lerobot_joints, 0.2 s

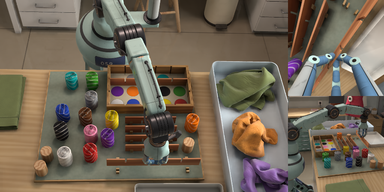R joints -13 56 37 -2 78 15, 651 152 924, 0 0 -100, 100 -4 0, 0, tips 0 -11 146, 4 4 145, -6 4 144. Torso joints 241. Base. Camera 1279 6 2206, -58 8 -81, 7 100 5
{"j1.pos": -13.0, "j2.pos": 55.5, "j3.pos": 37.3, "j4.pos": -2.2, "j5.pos": 78.0, "j6.pos": 15.3, "grip.pos": 0, "thumb_x.pos": 0.0, "thumb_y.pos": -10.9, "thumb_z.pos": 145.9, "index_x.pos": 4.3, "index_y.pos": 4.2, "index_z.pos": 145.4, "middle_x.pos": -6.0, "middle_y.pos": 4.3, "middle_z.pos": 144.5, "t1.pos": 241.3, "forward.pos": 0.0, "left.pos": 0.0, "turn_left.pos": 0.0}

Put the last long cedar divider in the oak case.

{"j1.pos": -14.0, "j2.pos": 44.3, "j3.pos": 54.1, "j4.pos": -2.4, "j5.pos": 72.5, "j6.pos": 16.6, "grip.pos": 11, "thumb_x.pos": 0.0, "thumb_y.pos": 9.4, "thumb_z.pos": 133.8, "index_x.pos": -17.9, "index_y.pos": -10.4, "index_z.pos": 126.3, "middle_x.pos": 15.8, "middle_y.pos": -9.0, "middle_z.pos": 126.6, "t1.pos": 241.4, "forward.pos": 0.0, "left.pos": 0.0, "turn_left.pos": 0.0}
